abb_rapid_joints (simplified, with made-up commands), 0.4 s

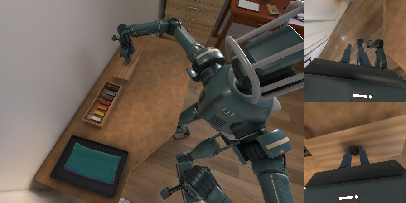R joints 96 87 -90 93 -89 96 -138, 381 -526 94, -1 0 -100, -58 -81 0, 23. L joints 114 58 -93 121 -70 98 -126, 360 222 182, 0 0 -100, -18 -98 0, 24. Torso joints 294. Base. Camera 491 174 808, -20 -44 -88, -94 33 5
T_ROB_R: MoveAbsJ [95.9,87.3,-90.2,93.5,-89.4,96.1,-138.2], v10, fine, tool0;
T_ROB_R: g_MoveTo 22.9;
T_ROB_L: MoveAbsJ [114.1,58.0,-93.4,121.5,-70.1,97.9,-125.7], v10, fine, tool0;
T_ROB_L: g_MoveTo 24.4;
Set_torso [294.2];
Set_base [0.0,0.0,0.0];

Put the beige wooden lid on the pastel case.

T_ROB_R: MoveAbsJ [102.1,78.2,-97.0,91.5,-87.4,95.1,-131.1], v200, fine, tool0;
T_ROB_R: g_MoveTo 15.0;
T_ROB_L: MoveAbsJ [114.1,58.1,-93.3,121.5,-70.0,98.0,-125.7], v10, fine, tool0;
Set_base [0.2,0.2,0.0];
